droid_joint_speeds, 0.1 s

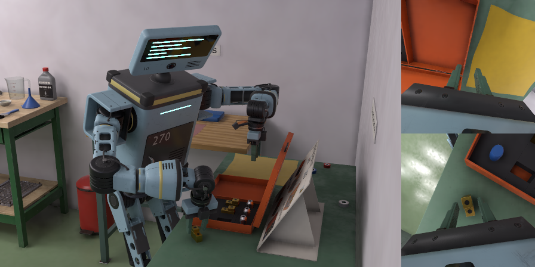R joints 89 44 -82 95 92 -92 73, 452 -226 919, -24 10 -96, 39 92 0, 44. L joints 100 65 -83 135 89 -93 94, 337 260 1011, 0 -1 -100, -41 91 0, 31. Torso joints 478. Base. Camera 1430 -1284 1739, -64 70 -32, 74 67 0

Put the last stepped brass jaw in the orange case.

[-0.02, 0.00, -0.01, 0.00, -0.01, 0.02, 0.00, 0.60, 0.00, 0.00, 0.00, 0.00, 0.00, 0.00, 0.00, 0.72, 0.000, 0.000, 0.000, 0.00]
